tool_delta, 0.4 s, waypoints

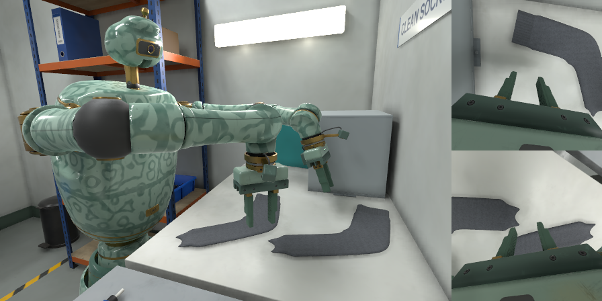R 70 268 529, 0 100 0, -96 0 -28, 42. L 295 264 721, 28 94 -19, -52 -1 -86, 42. Base. Camera 1137, -1 20 98, 100 3 0

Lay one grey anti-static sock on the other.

R523442515500500531496 L607481554498521502496 B500500500
